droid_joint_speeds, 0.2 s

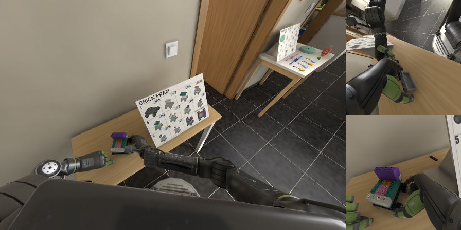R joints 29 -5 -87 80 -14 -43 115, 314 283 792, -9 73 -68, 99 12 0, 52, tips 16 2 124, 16 94 125, 6 43 73, -10 41 65, -21 39 58. L joints -48 27 35 119 80 -67 -97, 206 379 794, 28 12 -95, -37 93 0, 54, tips 15 0 124, 15 -94 125, 7 -44 74, -10 -40 66, -22 -39 59. Torso joints 465. Base. Camera 93 11 1425, 59 6 -80, 11 -99 0

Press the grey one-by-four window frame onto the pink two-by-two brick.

[0.00, 0.00, 0.00, 0.00, 0.00, 0.00, 0.00, 0.50, 0.000, 0.000, 0.000, 0.000, 0.000, 0.000, 0.000, 0.000, 0.000, 0.000, 0.000, 0.000, 0.000, 0.000, 0.000, 0.05, -0.02, -0.10, -0.11, -0.04, 0.06, -0.08, 0.44, 0.000, 0.000, 0.000, 0.000, 0.000, 0.000, 0.000, 0.000, 0.000, 0.000, 0.000, 0.000, 0.000, 0.000, 0.000, 0.000, 0.000, 0.000, 0.00]
